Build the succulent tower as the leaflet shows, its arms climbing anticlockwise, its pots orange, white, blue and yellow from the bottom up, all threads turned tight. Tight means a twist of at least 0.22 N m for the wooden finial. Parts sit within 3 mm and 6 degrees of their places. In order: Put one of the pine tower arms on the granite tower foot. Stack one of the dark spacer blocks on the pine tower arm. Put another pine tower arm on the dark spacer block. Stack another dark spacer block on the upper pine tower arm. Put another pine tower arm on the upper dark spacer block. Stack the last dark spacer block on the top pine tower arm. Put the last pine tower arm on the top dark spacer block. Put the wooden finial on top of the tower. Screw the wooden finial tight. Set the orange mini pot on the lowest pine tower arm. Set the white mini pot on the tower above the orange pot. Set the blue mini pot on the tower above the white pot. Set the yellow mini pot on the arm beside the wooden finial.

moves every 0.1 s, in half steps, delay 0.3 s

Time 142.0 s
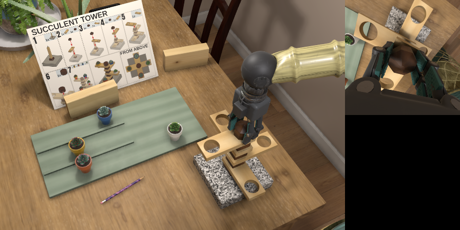C551 R555719413500600499550499413048e671630400

hold
hold
R499500502502500501514
hold
hold
R500500500
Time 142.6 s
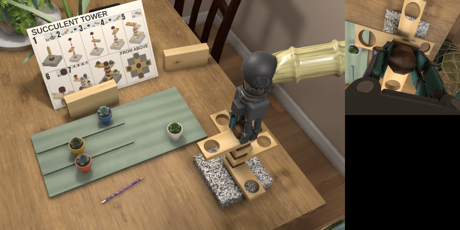C551 R555719413500600499542499409048e671631400

R501500498502486501500
R499500497500466500500
R498500499500442500500
R499500502501416498500
R500500500503402499500e508528511
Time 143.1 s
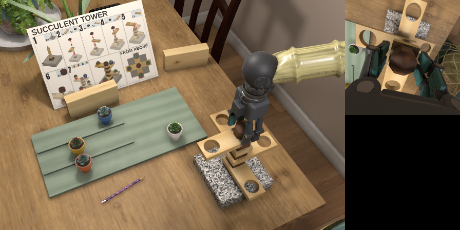C551 R555719414500600500549500413063e671631400

R498500499502398501500
R501500498500398500500
R498498499501398498500
R498500499503398499500e503524508
R498500499503398499500
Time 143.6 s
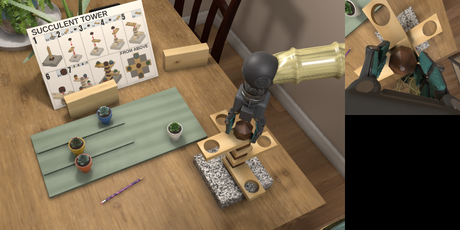C551 R555719414500600500598500479063e673638402

R501500498501398498500
R500500500501398498500
R498500499500398500500e505524507
R498500499500398500500
R500500500503398499500
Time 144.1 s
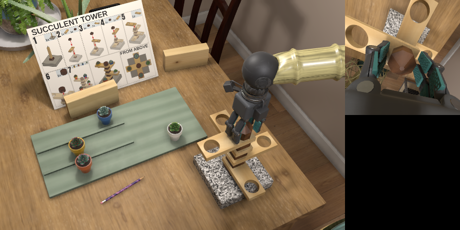C551 R555719414500600500572500570063e674643404

R500500500503398499500
R499500497501398498500e505522507
R498500499501398498500
R500500500500398500500
R500498500500398500500
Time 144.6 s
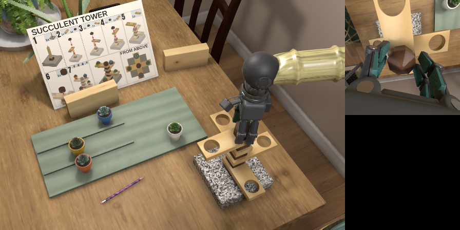C551 R555719414500600500482500598063e675648406

R499500497503398499500
R498500499503398499500e502518505
R498500499503398499500
R500500500501398498500
R498498499501398498500
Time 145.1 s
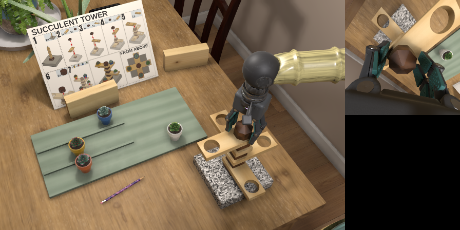C551 R555719413500600500408500540063e675652407

R498500499501398498500e502518505
R498500499503398499500
R500500500502398501500
R501500498500410500500
R499500497501430498500
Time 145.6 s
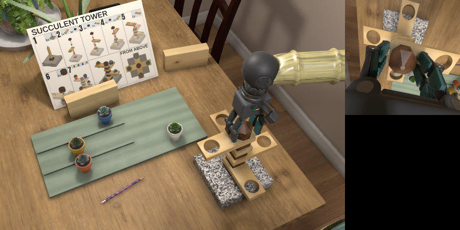C551 R555719414500600500416500446063e675656408

R498500499501456498500
R498500499500482500500
hold
hold
R500498500500500500460
